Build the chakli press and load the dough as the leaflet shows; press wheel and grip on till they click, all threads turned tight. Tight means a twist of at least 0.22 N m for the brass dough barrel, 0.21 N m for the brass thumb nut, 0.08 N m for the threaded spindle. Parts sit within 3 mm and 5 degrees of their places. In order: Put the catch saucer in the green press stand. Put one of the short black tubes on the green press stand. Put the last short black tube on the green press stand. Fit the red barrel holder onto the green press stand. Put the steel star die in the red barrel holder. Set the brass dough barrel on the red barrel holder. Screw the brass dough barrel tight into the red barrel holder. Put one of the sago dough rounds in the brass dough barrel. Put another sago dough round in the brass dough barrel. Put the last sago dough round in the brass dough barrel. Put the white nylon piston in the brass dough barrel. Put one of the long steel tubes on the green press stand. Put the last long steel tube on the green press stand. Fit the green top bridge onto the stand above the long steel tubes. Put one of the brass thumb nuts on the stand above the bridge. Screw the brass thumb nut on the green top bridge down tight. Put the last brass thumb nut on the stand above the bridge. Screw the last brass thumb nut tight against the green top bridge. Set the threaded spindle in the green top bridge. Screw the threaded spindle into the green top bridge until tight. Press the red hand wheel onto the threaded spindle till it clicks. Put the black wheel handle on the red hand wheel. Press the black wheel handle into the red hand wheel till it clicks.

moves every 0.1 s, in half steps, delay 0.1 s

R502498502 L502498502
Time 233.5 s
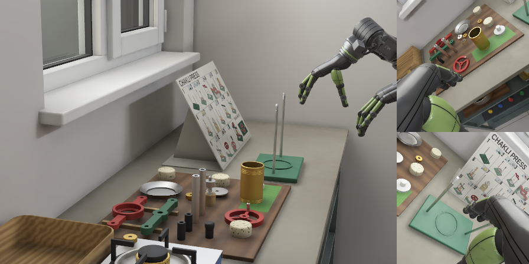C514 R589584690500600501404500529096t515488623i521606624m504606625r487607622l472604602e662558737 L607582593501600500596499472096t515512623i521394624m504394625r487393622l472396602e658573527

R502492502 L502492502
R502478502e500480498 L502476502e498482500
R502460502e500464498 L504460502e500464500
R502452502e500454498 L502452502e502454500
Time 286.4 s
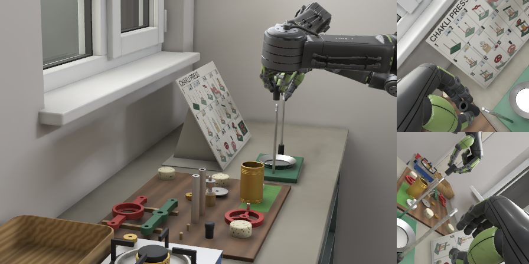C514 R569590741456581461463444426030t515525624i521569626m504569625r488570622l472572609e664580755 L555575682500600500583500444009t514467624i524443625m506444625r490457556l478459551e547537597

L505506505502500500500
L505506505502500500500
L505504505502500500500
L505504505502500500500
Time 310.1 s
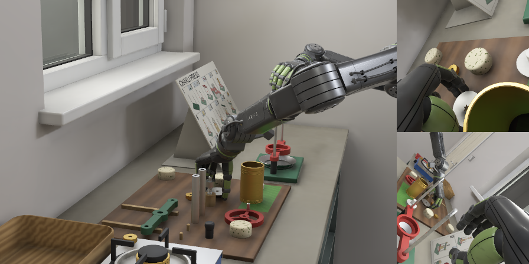C514 R568590741456581461463444426030t515525624i521569626m504569625r488570622l472572609e664581755 L515636642498600503551504414055t515491625i524422626m506420625r490460566l479461559e560551562

Ll501500497
L504494501i500502499r500500497
L502484502t500493500i499503500r500500497l501499497
L502468500r500500497
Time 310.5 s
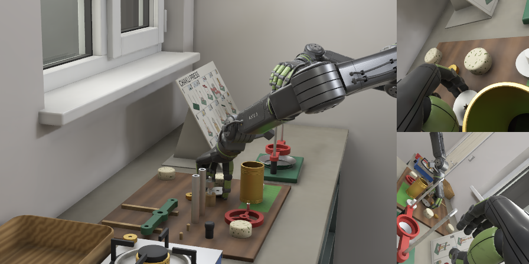C514 R568590741456581461463444426030t515525624i521569626m504569625r488570622l472572609e664581755 L515635642498600503551503414052t516488624i524420625m506422625r490460563l479461557e560551562

L502450500r500500497l500500498
L504432501i500503500r500499497l500500498
L505412503
L510400508500498500500
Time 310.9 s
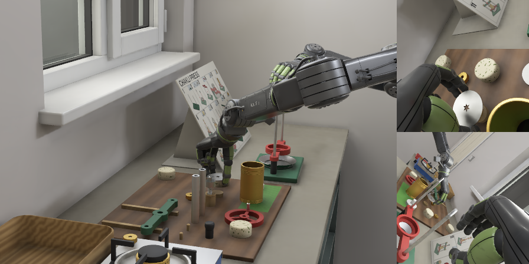C514 R568590741456581461463444426030t515525624i521569626m504569625r488570622l472572609e664581755 L515621642498600503552504414053t516489625i524421625m506422625r490459559l479460553e563547558

L524398530500494500500r499499499l500499499
L541402553500490498500
L558416574500486498500e476482531
L566430583500484500500
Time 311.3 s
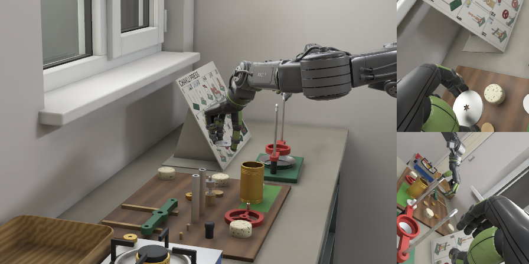C514 R569590741456581461463444426030t515525624i521569626m504569625r488570622l472572609e664581755 L521603650498600503556503417052t515489625i524421625m506422625r490458558l478459553e563544557

L567434589500484500500
L569436588500482500500
L569436588500482500500
L569436588502482500500e462474604
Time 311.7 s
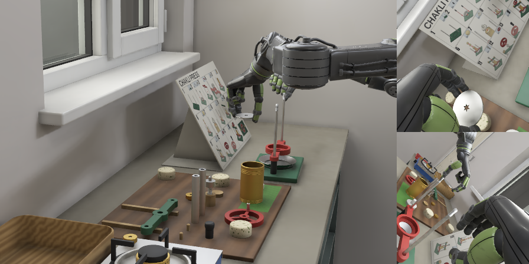C514 R568590741456581461463444426030t515525624i521569626m504569625r488570622l472572609e664580755 L535589669498600502566503425052t515489625i524421625m506422625r490458558l478459553e555541570

L569436588502482500500t499492499r500499499e467466611
L569436588500482500500e476460621
L569440588500482498500
L569450588500484500500
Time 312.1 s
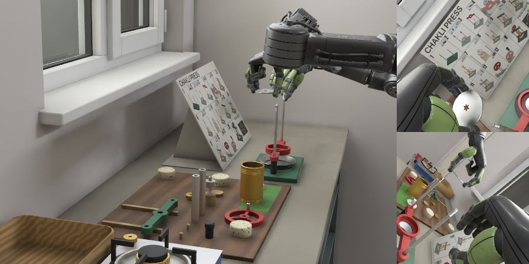C514 R569590741456581461463444426030t515525624i521569626m504569625r488570622l472572609e664581755 L551574691498600503577503436052t515488624i524421625m506422625r490458557l478459552e547533600

L563496579500486500500
L552548565500488500500
L528592537500492500500e506544558
L508614511e500556520
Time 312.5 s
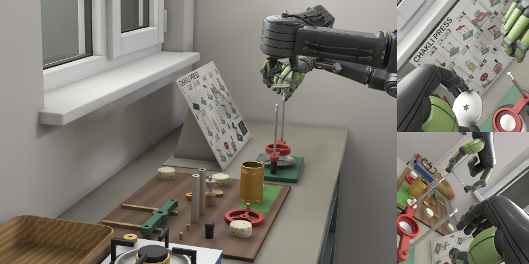C514 R569590741456581461463444426030t515525624i521569626m504569625r488570622l472572609e664580755 L562579704497600502582503443052t515488624i524421625m506422625r490458557l478459552e548533618

L502620498e501564506
L501612496e502562502
L502596498e505556503
L500578498e504544501
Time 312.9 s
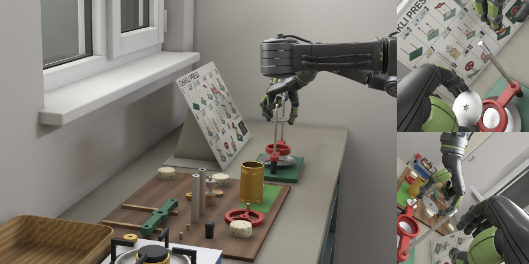C514 R569590741456581461463444426030t515525624i521569626m504569625r488570622l472572609e664580755 L562605705497600502582503443052t515488624i524421625m506422625r490458557l478459552e549545621

L500558498e504532501
L502542498e504526501
L502520498e502512502
L502506498
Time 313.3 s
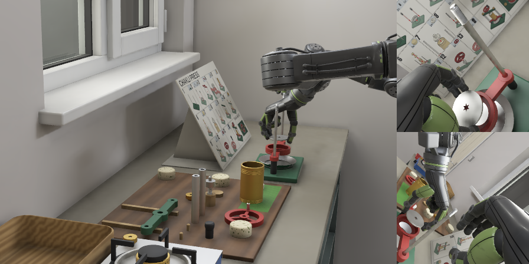C514 R569590741456581461463444426030t515525624i521569626m504569625r488570622l472572609e664580755 L562617705497600502582503443052t515488624i524421625m506422625r490458557l478459552e550553622

hold
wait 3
L499496496
hold
hold
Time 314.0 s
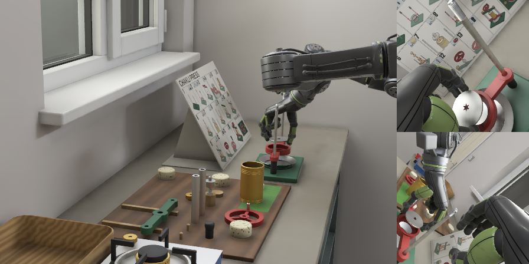C514 R569590741456581461463444426030t515525624i521569626m504569625r488570622l472572609e664581755 L562617704497600502582503443052t515488624i524421625m506422625r490458557l478459552e550553621

hold
L502500500
L500504500500500502500
L500508498499500504500t501493500m500505499
L500508498499500504500
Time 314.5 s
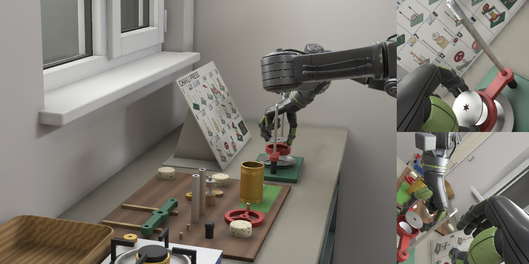C514 R569590741456581461463444426030t515525624i521569626m504569625r488570622l472572609e664581755 L562618705496600502582504443052t515488624i524421625m506422625r490458557l478459552e550554622

L500506500499500504500
L500506498
L502504498
hold
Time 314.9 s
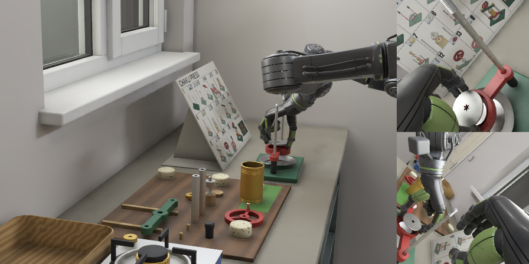C514 R569590741456581461463444426030t515525624i521569626m504569625r488570622l472572609e664581755 L561620705494600501582505443052t515489624i524421625m506422625r490458557l478459552e550555623

hold
hold
Lt500496500i500501500m500503500
L500498498500502500500t500501500i500501500m500501500
Lt500502500i500498500m500498500
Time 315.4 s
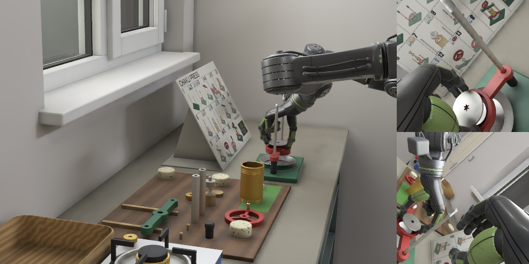C514 R569590741456581461463444426030t515525624i521569626m504569625r488570622l472572609e664581755 L562620705494600501582505443053t515489624i524421625m506422625r490458557l478459552e550555623

L502494498500502500500t500504500i500495500m500496500
L502478498500500500500t500509500i500488500m500487500r500500502l500500502
L502458498500498500500i500489500m500487500l500500503
L502436498t500505500m500491500r501503504l500501503e494462499
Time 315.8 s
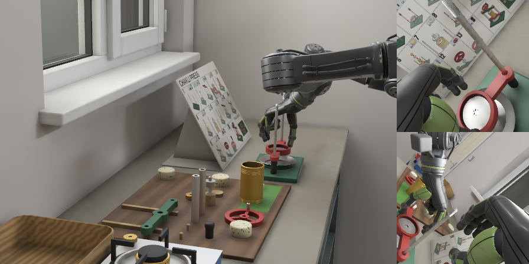C514 R569590741456581461463444426030t515525624i521569626m504569625r488570622l472572609e664581755 L561617705494600501582505443068t515496625i524412626m506413626r490458558l478459553e550554622

L502418498500498500500r500503504l500500503
L500400488r500502504l500500502
L494398473
L479430439500498498500r500500502l500500502e487462435
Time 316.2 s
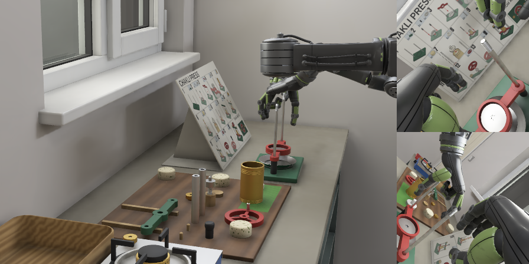C514 R569590741456581461463444426030t515525624i521569626m504569625r488570622l472572609e664581755 L561598703494600501582505444076t515499624i524408625m506408626r490461563l478459557e549545621

L467474407r500500502e490480398
L459502388500498498500e495498376
L458516384499496496500r500499502l501501501e506506370
L461520387r500499501e519506370
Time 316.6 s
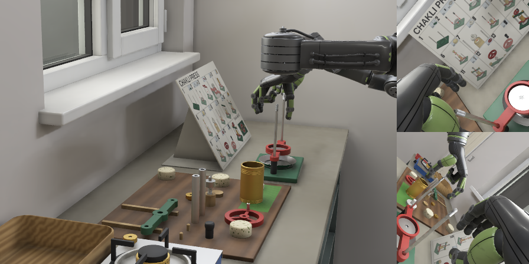C514 R569590741456581461463444426030t515525624i521569626m504569625r488570622l472572609e664581755 L554594683496600501583504445076t515499624i524408625m506408626r490461565l478460558e547540601

L461520389500496498500
L461520389499496496500
L461520387
L461518388500498498500
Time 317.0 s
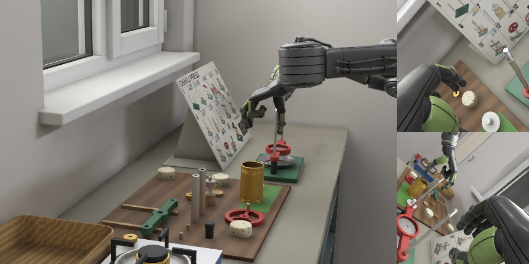C514 R569590741456581461463444426030t515525624i521569626m504569625r488570622l472572609e664581755 L545598659498600501585502447076t515499624i524408625m506408626r490460566l479460559e553542573

L462518393500496498500
L469522408500496498500
L476528429
L485534458498498498500
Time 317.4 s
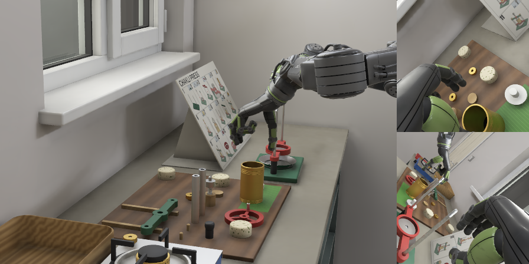C514 R569590741456581461463444426030t515525624i521569626m504569625r488570622l472572609e664580755 L537604636500600501586501449076t515499624i524408625m506408626r490460566l479460559e571542548

L494534483
L501520496
L502504500
L504498499
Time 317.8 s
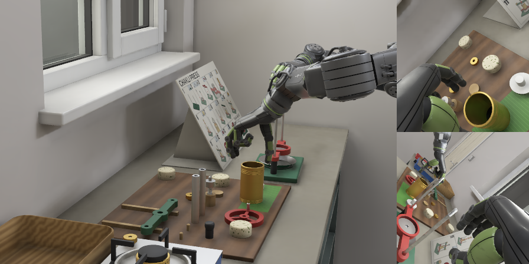C514 R568590741456581461463444426030t515525624i521569626m504569625r488570622l472572609e664580755 L536609634500600500586500449076t515499624i524408625m506408626r490460566l479460559e571543547

hold
hold
hold
L503498504
hold
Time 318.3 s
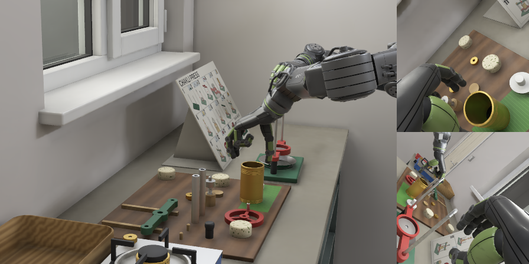C514 R569590741456581461463444426030t515525624i521569626m504569625r488570622l472572609e664580755 L536609633500600500586500450076t515499624i524408625m506408626r490460566l479460559e571543547

hold
hold
L507504507
L511514512
L510526510
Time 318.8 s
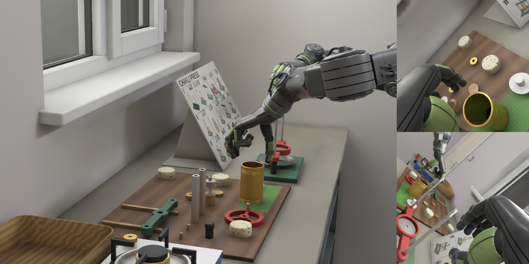C514 R569590741456581461463444426030t515525624i521569626m504569625r488570622l472572609e664580755 L536610634500600500586500450076t515499624i524408625m506408626r490460566l479460559e571543548

L505530505500500502500
L504528501
L502520502
hold
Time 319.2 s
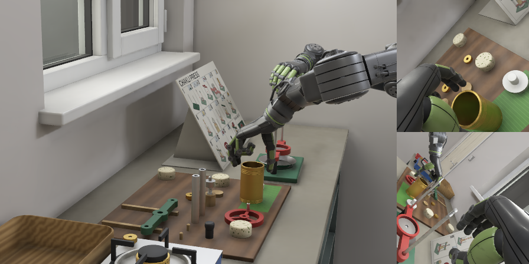C514 R568590741456581461463444426030t515525624i521569626m504569625r488570622l472572609e664580755 L537617636500600500586500450076t515499624i524408625m506408626r490460566l479460559e568545550

L502500500
hold
hold
Lt500495500i500505500m500505500
hold
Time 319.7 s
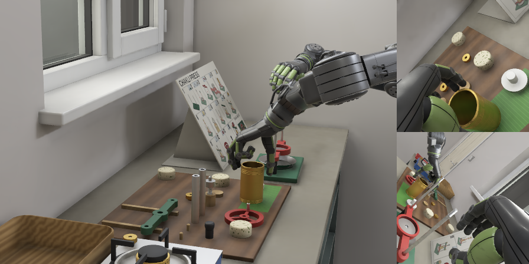C514 R569590741456581461463444426030t515525624i521569626m504569625r488570622l472572609e664580755 L537618636500600500586500450076t515499624i524408625m506408626r490460566l479460559e568545550

Lm500505500
Lt500496500i500505500m500505500
Lt500496500i500505500m500505500
Lt500496500i500505500m500505500
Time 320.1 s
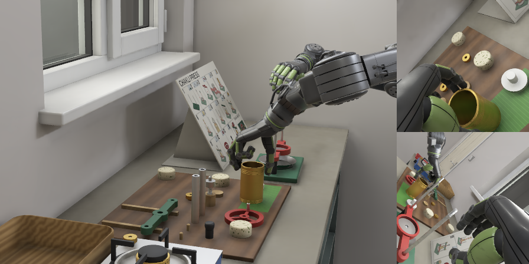C514 R569590741456581461463444426030t515525624i521569626m504569625r488570622l472572609e664580755 L537618636500600500586500450065t515494624i524413625m506414626r490460566l479460559e568545550

Lt500496500i500505500m500505500
Lt500496500i500505500m500505500
Lt500496500i500505500m500505500
Lt500495500i500502500m500503499
Lt501483498i499507499m500508498r500500498l500500498
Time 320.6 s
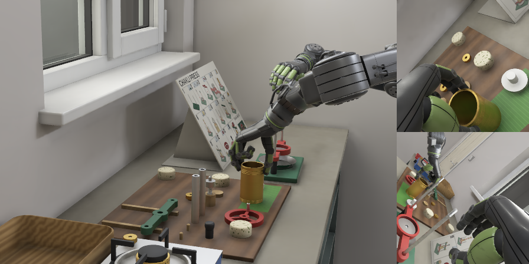C514 R568590741456581461463444426030t515525624i521569626m504569625r488570622l472572609e664580755 L537618636500600500586500450054t515489625i524420626m506420626r490460566l479460559e568545550

Lt502471495i499513498m500513496r500500497
Lt502468493i498515497m500515496l501500497
L502484502t502467492i498517497m500517495r500500497
L505470503r500500497l501499498
L510456510500496500500l500500498
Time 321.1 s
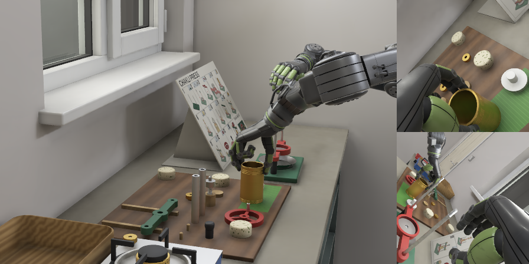C514 R568590741456581461463444426030t515525624i521569626m504569625r488570622l472572609e664580755 L537617636500600500586500450051t515487624i524421625m506421625r490460563l479460556e569545550

L522448520500488500500r500500497l500500498
L543454542502476500500e462496542
L561462561502466500500r500499497l500499498e437502584
L577468576500458500500e419510626
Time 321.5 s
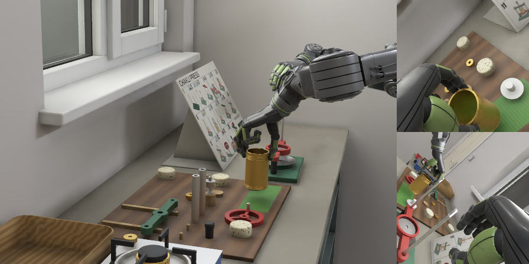C514 R569590741456581461463444426030t515525624i521569626m504569625r488570622l472572609e664580755 L542609640500600501591500458051t515487624i524421625m506421625r490460560l479460554e565544554

L584468583498454500500e417512666
L589464586500452500500r500499498l500499498e433510691
L591464588500450500500e454490705
L591464588500450500500e484460711
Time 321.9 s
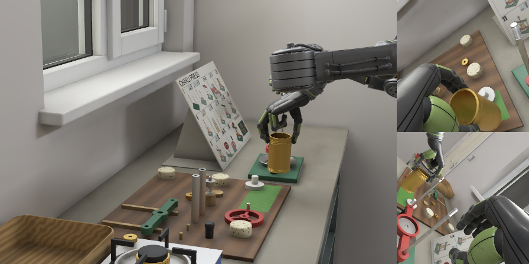C514 R568590741456581461463444426030t515525624i521569626m504569625r488570622l472572609e664581755 L561602659500600501600500494051t515487624i524421625m506421625r490459557l478459552e547545598

Re500498498 L589464586498450500500r499498499e514432701
L587462587500450500500e541420683
L579466588500452498500e560416655
L543472593500456498500e567422619
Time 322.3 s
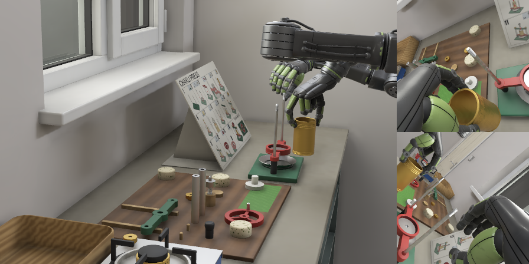C514 R569590741456581461463444426030t515525624i521569626m504569625r488570622l472572609e664580755 L577596676500600500596500527051t515487624i524421625m506421625r490457556l478458551e551534629

L499480598500460498500e562430583
L450490584502476500500e544444544
L419500561502492500500e520474516
L415504542502498500500e500502500
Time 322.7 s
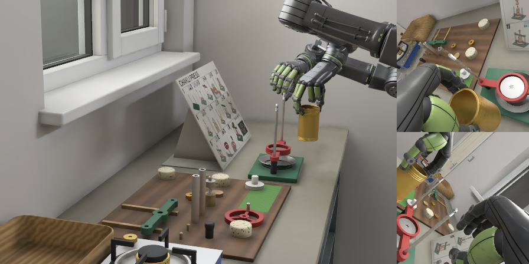C514 R569590741456581461463444426030t515525624i521569626m504569625r488570622l472572609e664580755 L579592696500600499585501552051t515487624i524421625m506421625r490457556l478458551e564519649

L429506531e496514501
L451512520e496516503
L471516510e496518503
L488510502e498512502
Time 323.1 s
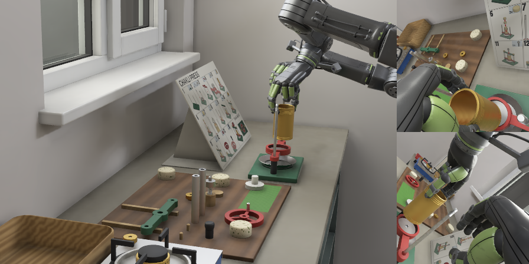C514 R568590741456581461463444426030t515525624i521569626m504569625r488570622l472572609e664580755 L564595704501600500585500553051t515487624i524421625m506421625r490457556l478458551e564521650

Le500502500
L499496496
hold
hold
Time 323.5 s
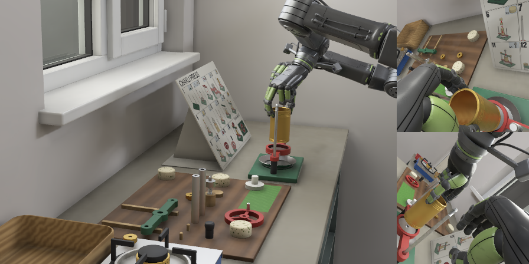C514 R569590741456581461463444426030t515525624i521569626m504569625r488570622l472572609e664581755 L562597705500600500585500553051t515487624i524421625m506421625r490457556l478458551e564522650

hold
hold
hold
L501494494
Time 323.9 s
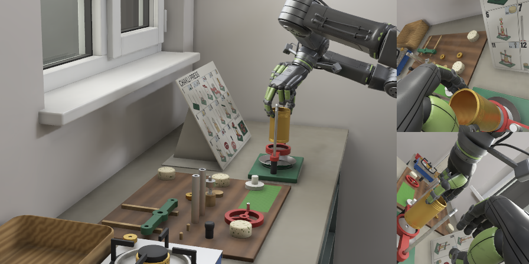C514 R569590741456581461463444426030t515525624i521569626m504569625r488570622l472572609e664581755 L562597705500600500585500553051t515487624i524421625m506421625r490457556l478458551e564522650

hold
hold
hold
L499498496
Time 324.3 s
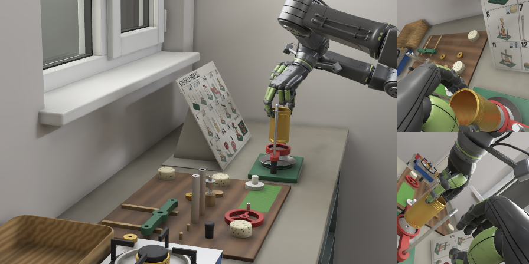C514 R569590741456581461463444426030t515525624i521569626m504569625r488570622l472572609e664581755 L562597705500600500585500553051t515487624i524421625m506421625r490457556l478458551e563522650

L499500496
L499504496
L500504498
L502504498502500500500
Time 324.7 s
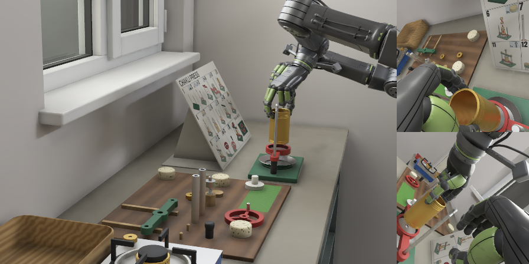C514 R569590741456581461463444426030t515525624i521569626m504569625r488570622l472572609e664581755 L562598704500600500585500553051t515487624i524421625m506421625r490457556l478458551e563522650

L502504498
L500504498
L500504498
L499504496
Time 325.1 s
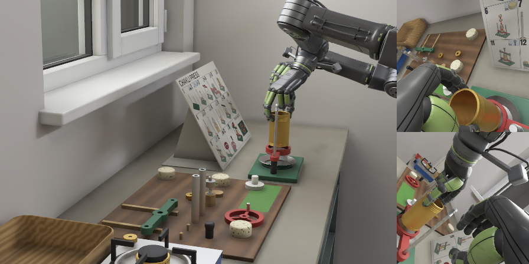C514 R569590741456581461463444426030t515525624i521569626m504569625r488570622l472572609e664581755 L561600705500600500585499553051t515487624i524421625m506421625r490457556l478458551e563524650

L501504496
L501504496
L502504498
L500502498
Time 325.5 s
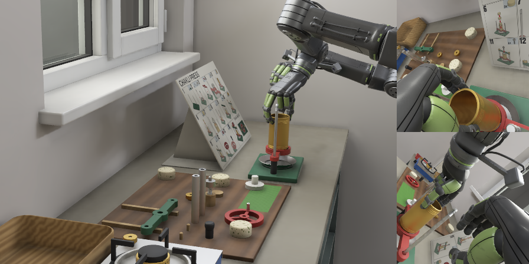C514 R569590741456581461463444426030t515525624i521569626m504569625r488570622l472572609e664581755 L561602704500600500585499553051t515487624i524421625m506421625r490457556l478458551e563525650

L500502498
L501504496
L499496496
L499494496
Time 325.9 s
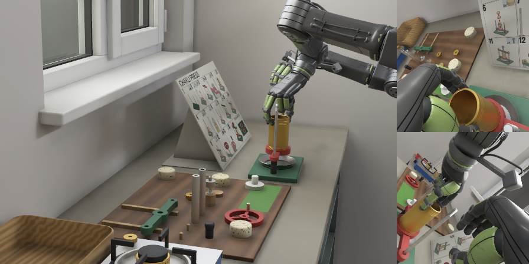C514 R569590741456581461463444426030t515525624i521569626m504569625r488570622l472572609e664581755 L561603705500600501585500553051t515487624i524421625m506421625r490457556l478458551e563525650

L500496498
hold
hold
hold
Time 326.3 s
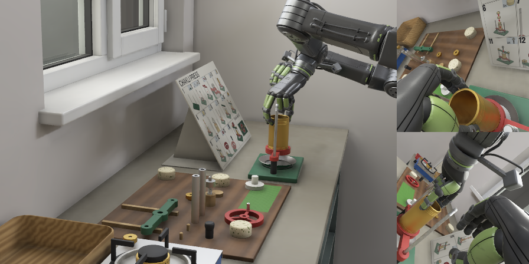C514 R569590741456581461463444426030t515525624i521569626m504569625r488570622l472572609e664581755 L561603705500600500585499553051t515487624i524421625m506421625r490457556l478458551e563525650

L502496498500548502500
L502496498500594502500t502470494m500515497
L501496496500612500500t501471494i499515498e468470433
L502496498500614500500t501473495m500514497
